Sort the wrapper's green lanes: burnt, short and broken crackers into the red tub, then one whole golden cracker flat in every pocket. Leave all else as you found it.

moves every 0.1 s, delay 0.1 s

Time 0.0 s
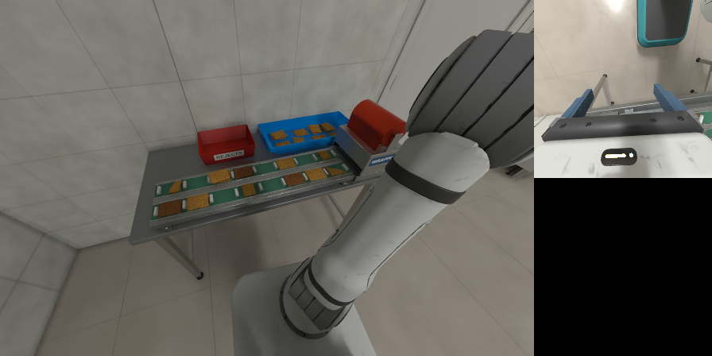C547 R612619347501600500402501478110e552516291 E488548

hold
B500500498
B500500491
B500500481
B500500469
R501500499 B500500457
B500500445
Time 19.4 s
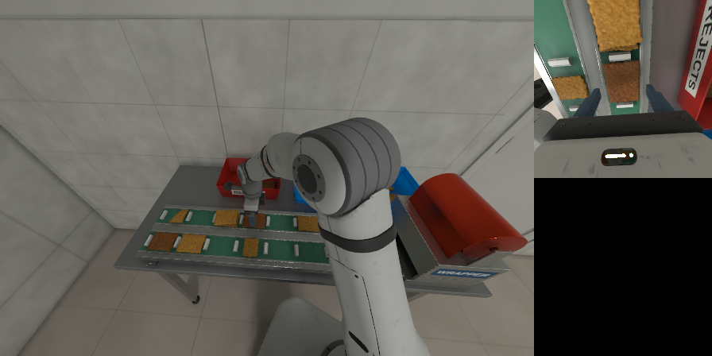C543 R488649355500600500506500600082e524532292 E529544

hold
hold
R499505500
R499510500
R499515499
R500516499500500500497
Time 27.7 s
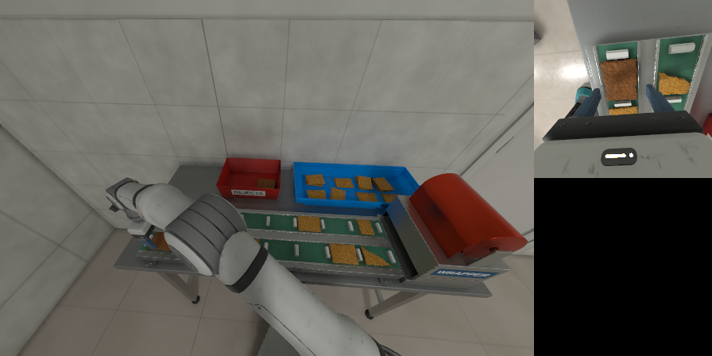C543 R403649331500600500506500600082e479561286 E529544

hold
hold
hold
R499504500
R499510500500499500500
R499515499
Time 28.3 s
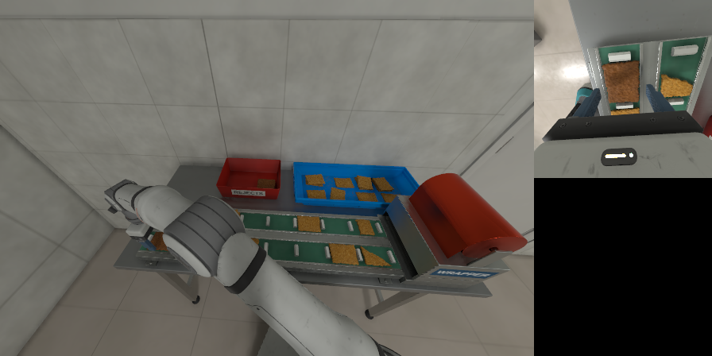C543 R402651331500600500506500600082e478563286 E529544

R499516499500500500497
R499512500
R500509500
R500504500500500500497
hold
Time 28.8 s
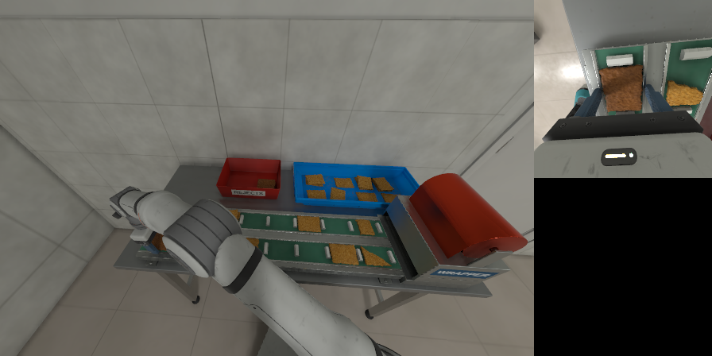C543 R402657331500600500506500600076e476565286 E529544

R500500500500500500497
R500500500
R500499500500500500497
R500499500
R500500500500500500497
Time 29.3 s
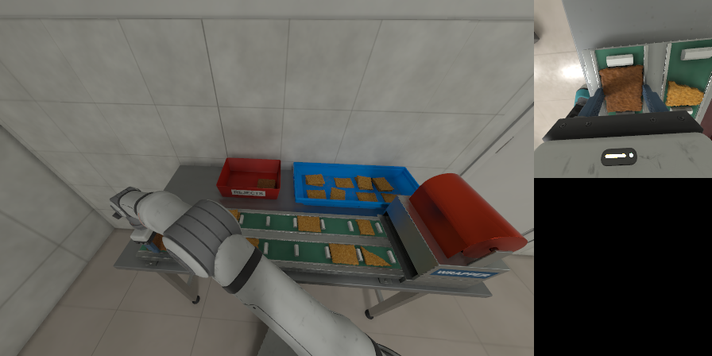C543 R402657331500600500506500600070e476565286 E529544

hold
R500499500
R500492500
R503483502
R514478512
R527478523
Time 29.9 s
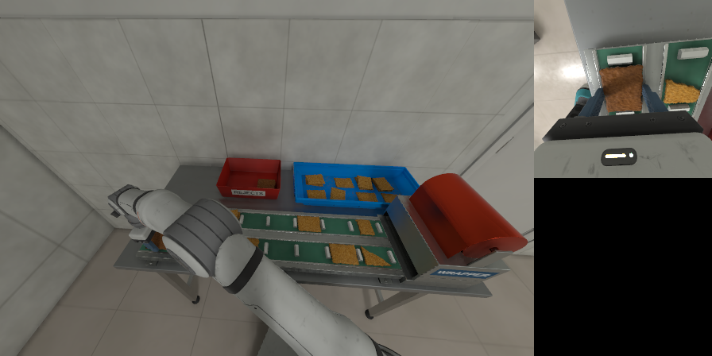C543 R403652331500600500506500600069e479562287 E529544

R537482532
R542487535
R544492536
R544494536
R544494537
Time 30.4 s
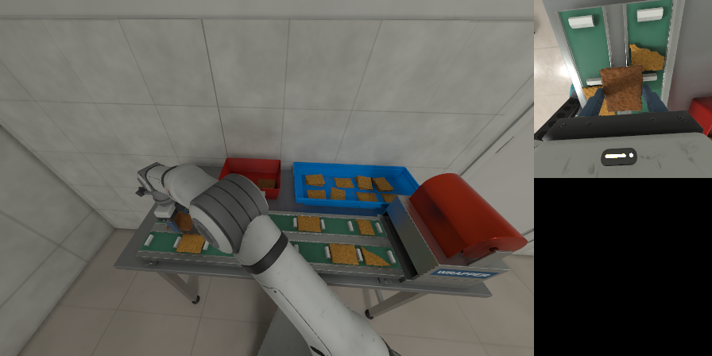C543 R423645349500600500506500600069e491554294 E529544

R544494537
R544495537
R544495536
R544495536
R544495537
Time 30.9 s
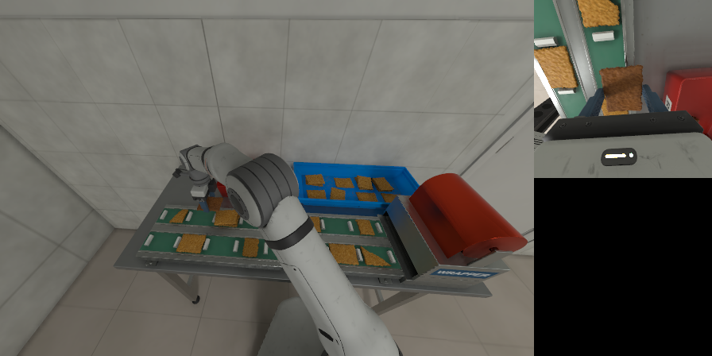C543 R444643367500600500506500600069e501551301 E529544

R544495537
R544495537
R544494537
R544494537
R544495536
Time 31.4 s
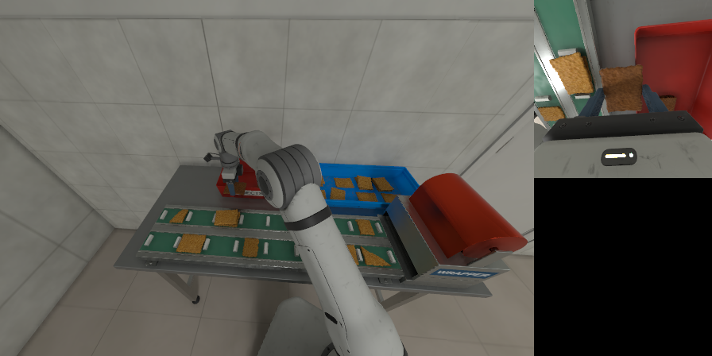C543 R470639389500600500506500600069e514554312 E529544

R544496536
R542496536
R540497534
R535499529
R528502523
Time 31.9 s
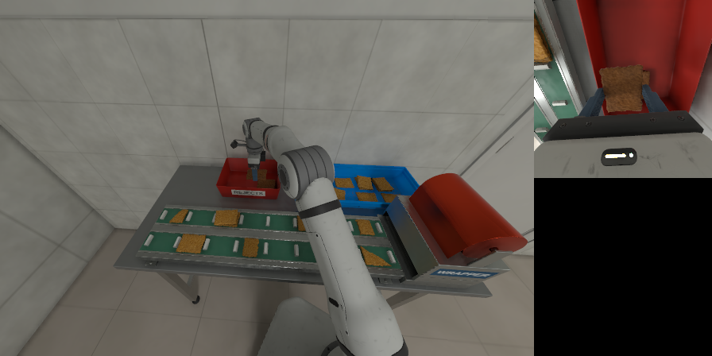C543 R492638408500600500506500600069e524562323 E529544

R518505515
R510507509
hold
R501501500
hold
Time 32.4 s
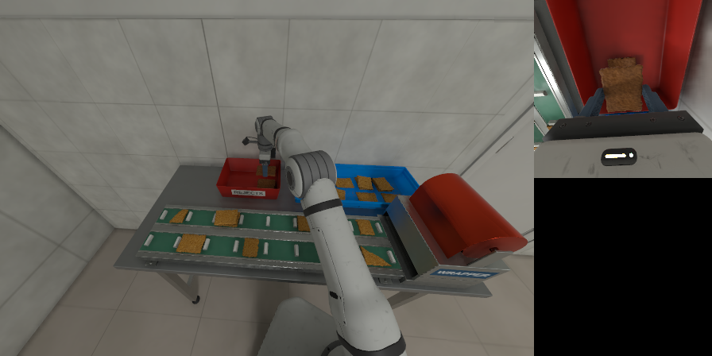C543 R499640414500600500506500600069e526567326 E529544

hold
hold
R500507500
R500515500
R500524500
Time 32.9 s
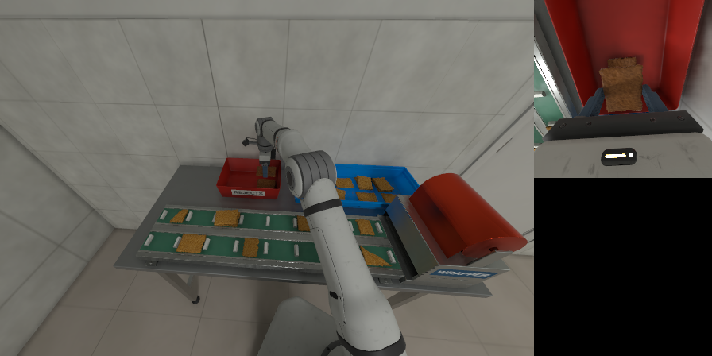C543 R499643414500600500506500600069e526567326 E529544

R500528499
R500528499500501501500
R500524500
R500520500500500500500
R500516500
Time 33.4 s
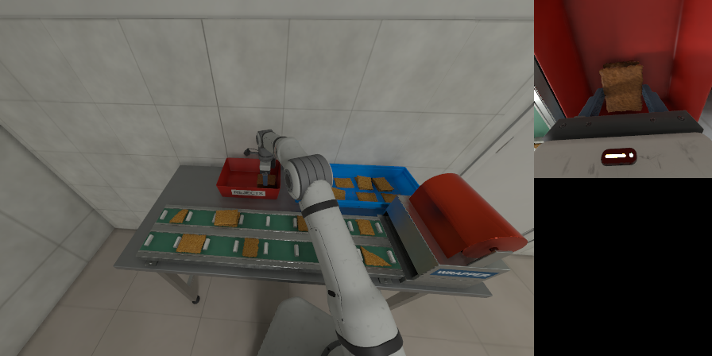C543 R499656413500600500507500600069e525571328 E529544

R500511499
R500507499500500500513
R500503500
hold
R500500500
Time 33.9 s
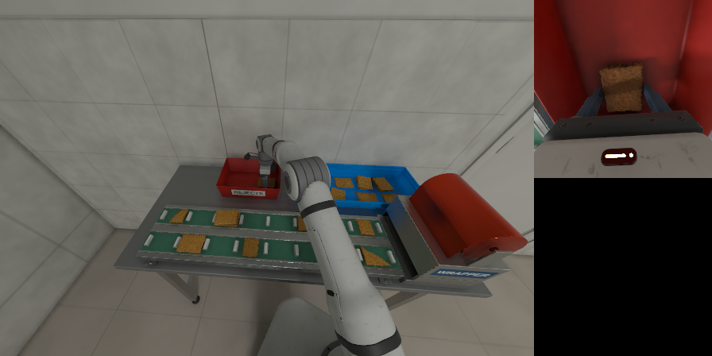C543 R499660413500600500506500600082e525573329 E529544

hold
hold
R500492500
R500482499
R499468496
R498459492
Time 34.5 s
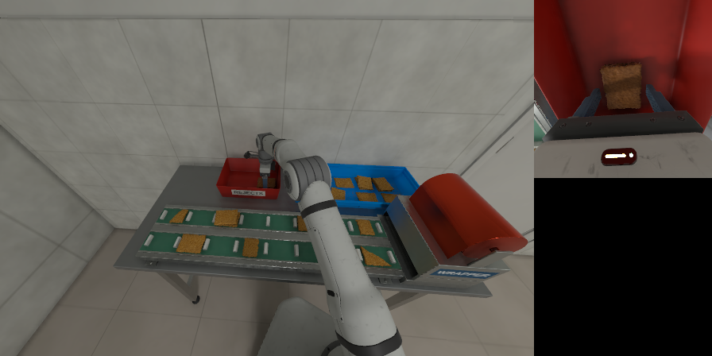C543 R499655413500600500506500600082e525570327 E529544

R497456480
R495461467
R493474455
R492489449
R492501446
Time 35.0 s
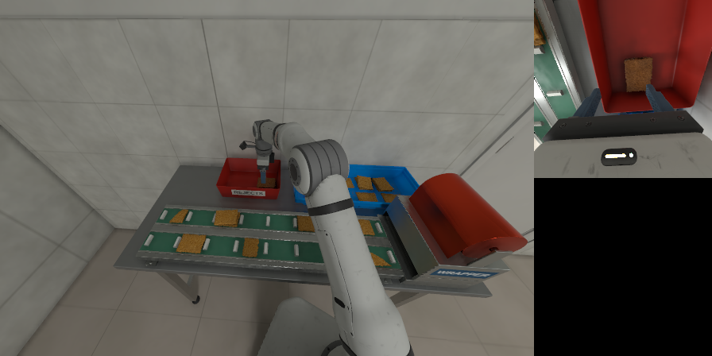C543 R497638400500600500506500600082e526552316 E529544

R491506445
R492508445
R492509445
R492509446
R492509446
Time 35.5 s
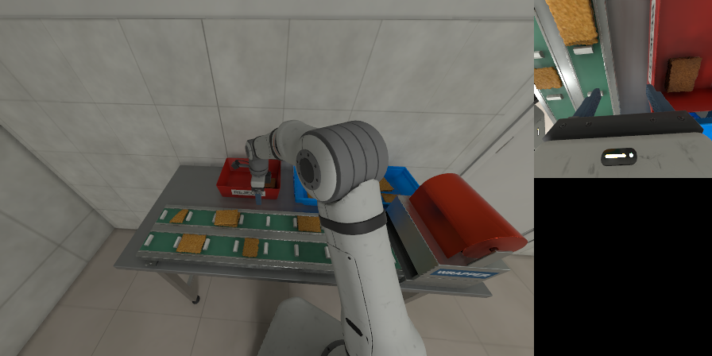C543 R493641371500600500506500600082e526535298 E529544

R491510446
R491510446
R492509448
R493508451
R494507458
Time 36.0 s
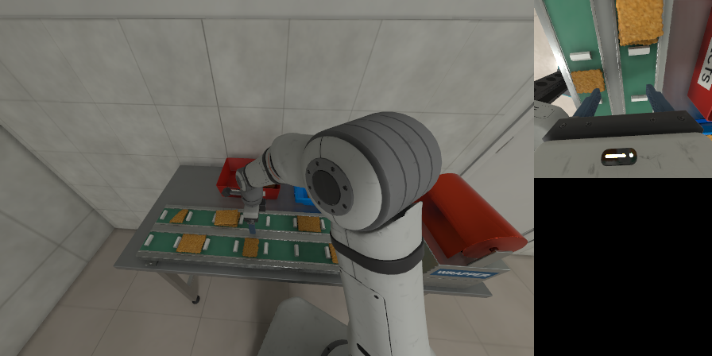C543 R488646340500600500506500600082e526525281 E529544

R495506466
R496504477
R498502485
R499501493
hold
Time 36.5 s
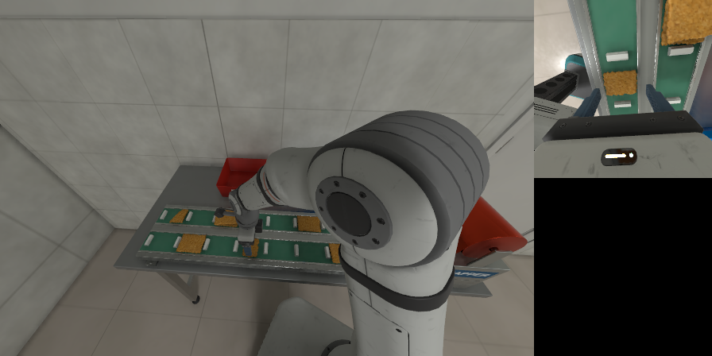C543 R486649326500600500506500600082e526523275 E529544

R500500499
hold
hold
hold
R500505500
R499510500
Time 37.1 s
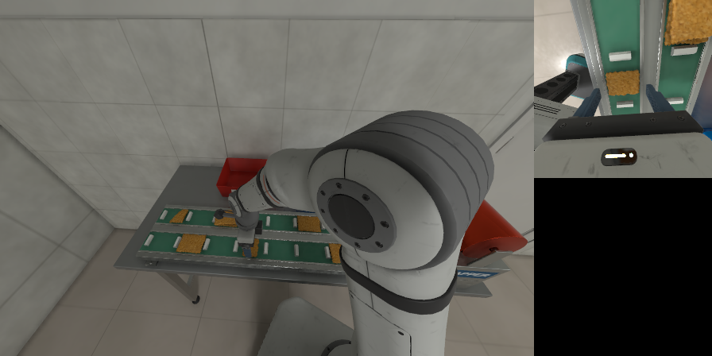C543 R486650326500600500506500600082e525523276 E529544

R499515500500499500500
R500517499500499500497
R500514499
R500509500500500500497
R500504500
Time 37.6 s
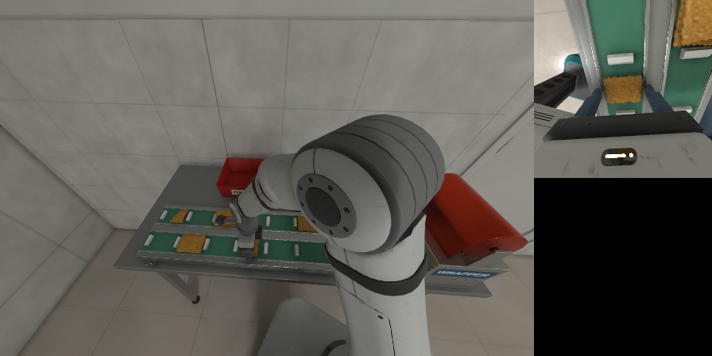C543 R486657325500600500505500600077e522526280 E529544

R500501500501500500497
hold
R500500500500500500497
hold
R500500501500500500497
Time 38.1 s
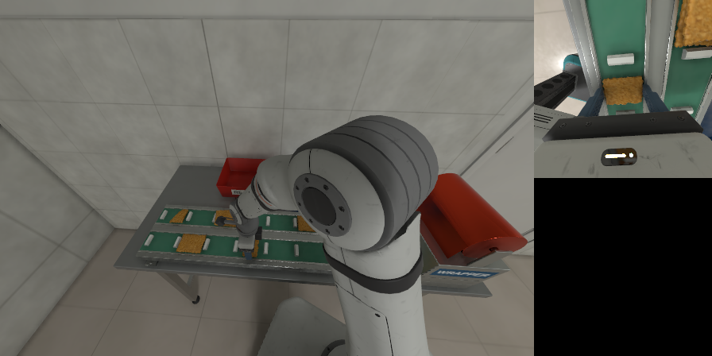C543 R486657325500600500505500600071e522526280 E529544

hold
hold
R500492500
R500483503
R498477516
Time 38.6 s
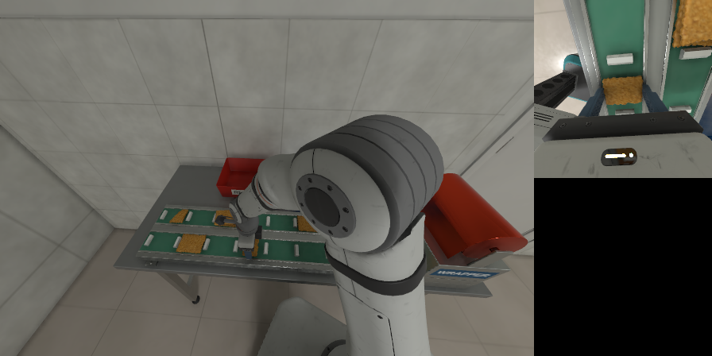C543 R486654326500600500505500600069e523525278 E529544

R497477532
R495481546
R495486553
R495490555
R495493556500501500500
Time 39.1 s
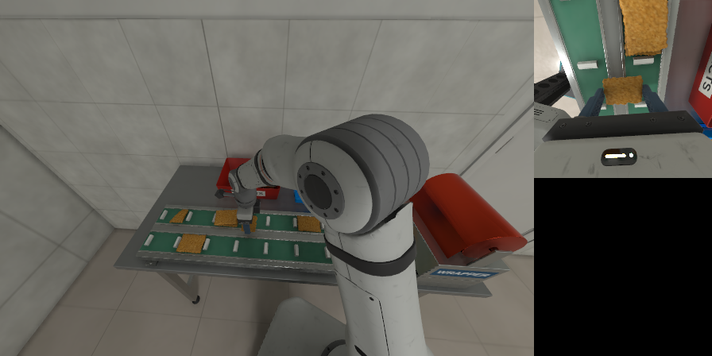C543 R483645349500600500505500600069e523530287 E529544

R494493556
R494493556
R494493556
R495493556
R494493556
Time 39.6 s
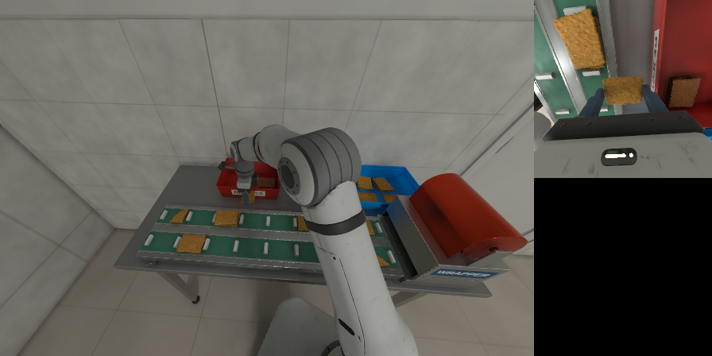C543 R480641379500600499506501600069e519543305 E529544

R494493556
R494494554
R495496552
R496498545
R496501535
